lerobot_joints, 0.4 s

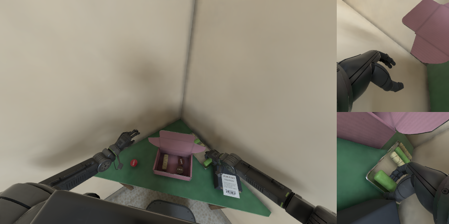R joints 22 46 -63 90 35 -31 4, 439 -203 24, 3 -13 -99, 73 68 -7, 38, tips 12 14 104, 20 64 105, 5 65 105, -8 34 55, -18 33 50. L joints -22 55 -21 105 47 25 -15, 430 271 181, 74 -23 -64, -53 39 -75, 50, tips 13 -8 104, 20 -70 105, 6 -71 105, -8 -34 55, -18 -33 50. Torso joints 881. Base. Camera 130 15 770, 67 13 -73, 19 -98 0
{"right_j1.pos": 22.3, "right_j2.pos": 46.0, "right_j3.pos": -63.3, "right_j4.pos": 89.5, "right_j5.pos": 34.7, "right_j6.pos": -31.4, "right_j7.pos": 4.2, "right_grip.pos": 47, "right_thumb_x.pos": 12.3, "right_thumb_y.pos": 13.7, "right_thumb_z.pos": 104.5, "right_index_x.pos": 20.4, "right_index_y.pos": 64.2, "right_index_z.pos": 105.3, "right_middle_x.pos": 5.0, "right_middle_y.pos": 64.6, "right_middle_z.pos": 105.5, "right_ring_x.pos": -8.3, "right_ring_y.pos": 34.1, "right_ring_z.pos": 55.0, "right_little_x.pos": -17.9, "right_little_y.pos": 32.9, "right_little_z.pos": 49.9, "left_j1.pos": -22.5, "left_j2.pos": 54.9, "left_j3.pos": -20.5, "left_j4.pos": 104.7, "left_j5.pos": 46.6, "left_j6.pos": 24.9, "left_j7.pos": -15.1, "left_grip.pos": 62, "left_thumb_x.pos": 12.8, "left_thumb_y.pos": -7.8, "left_thumb_z.pos": 104.3, "left_index_x.pos": 20.1, "left_index_y.pos": -70.1, "left_index_z.pos": 105.4, "left_middle_x.pos": 5.6, "left_middle_y.pos": -70.8, "left_middle_z.pos": 105.3, "left_ring_x.pos": -8.5, "left_ring_y.pos": -33.8, "left_ring_z.pos": 55.1, "left_little_x.pos": -17.6, "left_little_y.pos": -32.6, "left_little_z.pos": 49.7, "t1.pos": 880.6, "forward.pos": 0.0, "left.pos": 0.0, "turn_left.pos": 0.0}

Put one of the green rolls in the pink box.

{"right_j1.pos": 22.4, "right_j2.pos": 45.5, "right_j3.pos": -63.4, "right_j4.pos": 88.9, "right_j5.pos": 34.7, "right_j6.pos": -31.4, "right_j7.pos": 4.0, "right_grip.pos": 34, "right_thumb_x.pos": 12.3, "right_thumb_y.pos": 19.9, "right_thumb_z.pos": 104.5, "right_index_x.pos": 20.4, "right_index_y.pos": 58.0, "right_index_z.pos": 105.3, "right_middle_x.pos": 5.0, "right_middle_y.pos": 58.3, "right_middle_z.pos": 105.5, "right_ring_x.pos": -8.3, "right_ring_y.pos": 34.2, "right_ring_z.pos": 54.3, "right_little_x.pos": -17.4, "right_little_y.pos": 32.9, "right_little_z.pos": 49.1, "left_j1.pos": -22.4, "left_j2.pos": 54.9, "left_j3.pos": -20.5, "left_j4.pos": 104.7, "left_j5.pos": 46.6, "left_j6.pos": 24.9, "left_j7.pos": -15.1, "left_grip.pos": 62, "left_thumb_x.pos": 12.9, "left_thumb_y.pos": -7.9, "left_thumb_z.pos": 104.4, "left_index_x.pos": 20.1, "left_index_y.pos": -69.8, "left_index_z.pos": 105.4, "left_middle_x.pos": 5.5, "left_middle_y.pos": -70.9, "left_middle_z.pos": 105.3, "left_ring_x.pos": -8.5, "left_ring_y.pos": -33.8, "left_ring_z.pos": 55.1, "left_little_x.pos": -17.4, "left_little_y.pos": -32.7, "left_little_z.pos": 49.5, "t1.pos": 880.6, "forward.pos": 0.0, "left.pos": 0.0, "turn_left.pos": 0.0}
